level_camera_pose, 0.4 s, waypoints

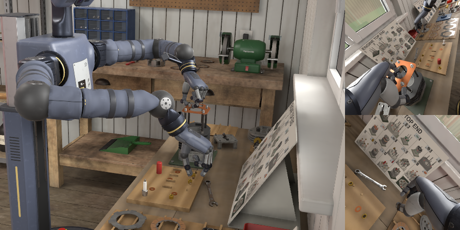R 86 494 1096, 0 100 0, 100 0 0, 10, tips 15 29 124, 15 64 125, 7 44 74, -10 40 66, -21 39 60. L 81 435 1526, -12 98 -16, -60 6 80, 15, tips 17 -26 107, 18 -67 108, 6 -45 64, -10 -43 57, -22 -41 51. Base. Camera 608, 1 29 96, 100 -4 0
R521624524500600500600500500010t500500500i500500500m500500500r500500500l500500500 L520609631488598484440506580015t500500500i500500500m500500500r500500500l500500500 B500500500

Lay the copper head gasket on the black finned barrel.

Rt500499500m499500499l499501499 L520620631485597481440506580000t501492497i501510494m500500499
